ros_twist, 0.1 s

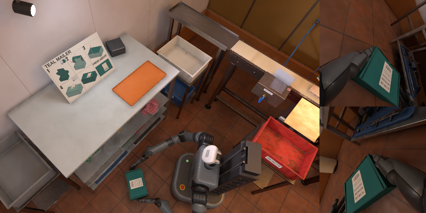R 554 56 111, -25 95 -19, 81 10 -58, 28, tips 58 103 74, 33 143 96, 6 153 101, -22 144 97. L 451 220 116, 68 -71 -19, -50 -64 59, 27, tips 58 -103 74, 33 -140 100, 6 -153 102, -22 -145 97. Base. Camera 428 496 2156, 5 -50 -87, -97 -24 9

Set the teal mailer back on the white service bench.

right_twist: {linear: {x: -0.043, y: 0.020, z: -0.004}, angular: {x: 0.00, y: 0.00, z: 0.00}}
right_gripper: {position: 0.028}
right_thumb: {thumb_x: 0.000, thumb_y: 0.000, thumb_z: 0.000}
right_index: {index_x: 0.000, index_y: 0.000, index_z: 0.000}
right_middle: {middle_x: 0.000, middle_y: 0.000, middle_z: 0.000}
right_ring: {ring_x: 0.000, ring_y: 0.000, ring_z: 0.000}
left_twist: {linear: {x: 0.022, y: -0.042, z: -0.011}, angular: {x: 0.00, y: 0.00, z: 0.00}}
left_gripper: {position: 0.026}
left_thumb: {thumb_x: 0.000, thumb_y: 0.000, thumb_z: 0.000}
left_index: {index_x: 0.000, index_y: 0.000, index_z: 0.000}
left_middle: {middle_x: 0.000, middle_y: 0.000, middle_z: 0.000}
left_ring: {ring_x: 0.000, ring_y: 0.000, ring_z: 0.000}
cmd_vel: {linear: {x: 0.000, y: 0.000}, angular: {z: 0.00}}
